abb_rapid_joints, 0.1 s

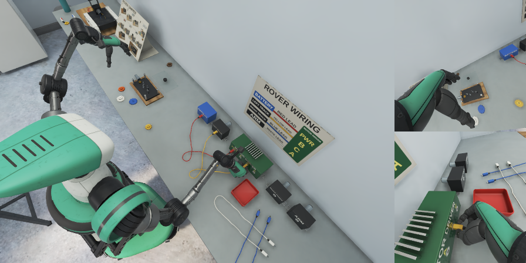R joints 31 15 -2 87 -20 -84 124, 620 -399 850, 70 -2 -71, -28 -92 -25, 2, tips 10 36 123, 16 62 126, 7 45 63, -10 43 56, -22 42 51. L joints 95 67 -41 100 78 -105 25, 477 359 1233, 0 0 -100, -100 0 0, 96, tips 15 12 123, 21 -106 124, 4 -106 125, -13 -107 122, -28 -104 102. Torso joints 248. Base. Camera 115 -448 1911, 40 32 -86, 66 -75 3
T_ROB_R: MoveAbsJ [30.5,14.9,-2.5,87.1,-20.2,-84.3,123.7], vmax, fine, tool0;
T_ROB_R: g_MoveTo 2.4;
T_ROB_R: Set_thumb [10.1,36.1,123.0];
T_ROB_R: Set_index [15.6,62.3,126.3];
T_ROB_R: Set_middle [6.8,44.7,62.5];
T_ROB_R: Set_ring [-10.3,42.5,55.8];
T_ROB_R: Set_little [-22.0,41.9,50.8];
T_ROB_L: MoveAbsJ [95.4,66.8,-40.8,99.5,77.8,-104.8,25.0], vmax, fine, tool0;
T_ROB_L: g_MoveTo 96.0;
T_ROB_L: Set_thumb [15.1,12.0,123.1];
T_ROB_L: Set_index [21.1,-105.7,124.2];
T_ROB_L: Set_middle [4.0,-106.2,125.3];
T_ROB_L: Set_ring [-12.5,-106.9,121.5];
T_ROB_L: Set_little [-28.1,-104.4,102.2];
Set_torso [248.1];
Set_base [0.0,0.0,0.0];

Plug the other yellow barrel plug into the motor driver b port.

T_ROB_R: MoveAbsJ [29.6,15.1,-2.0,89.9,-20.0,-86.0,122.8], vmax, fine, tool0;
T_ROB_R: g_MoveTo 6.6;
T_ROB_R: Set_thumb [11.1,31.6,122.5];
T_ROB_R: Set_index [14.6,66.7,125.2];
T_ROB_R: Set_middle [6.8,44.2,64.5];
T_ROB_R: Set_ring [-10.3,42.6,57.3];
T_ROB_R: Set_little [-21.8,41.4,52.2];
Set_base [-0.2,-0.1,0.0];
